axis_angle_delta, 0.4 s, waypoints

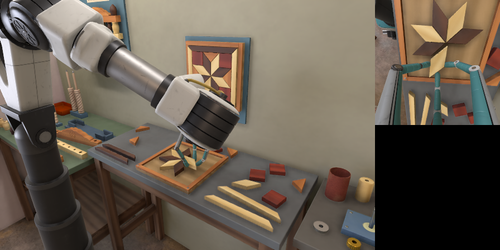R 406 -272 48, 0 0 -100, 90 -44 0, 33, tips 0 -27 199, 22 14 199, -13 8 197. Base. Camera -253 -787 563, 71 58 -40, 62 -78 -4

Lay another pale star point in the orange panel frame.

position: 0.0 0.1 -1.4; rotation: 0.02 0.02 1.00 2.5; gripper: 1.8; thumb: 0.0 0.6 -0.1; index: -0.6 -0.9 -0.2; middle: 0.0 0.0 0.0
base: 0.0 0.0 0.0
